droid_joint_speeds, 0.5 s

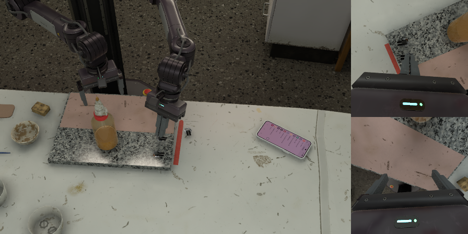R joints -9 4 -24 107 4 -98 20, 377 -98 71, 0 0 -100, 0 -100 0, 110. L joints 23 -8 -7 66 -35 -72 -12, 582 17 68, 20 -29 -94, -83 -56 0, 1. Torso joints 811. Camera 1297 -226 1074, -58 24 -78, 39 92 -1

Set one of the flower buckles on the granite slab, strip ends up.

[0.00, 0.00, 0.00, 0.00, 0.00, 0.00, 0.00, 0.00, 0.04, 0.03, -0.04, -0.17, 0.03, 0.14, -0.07, 0.65, 0.000]
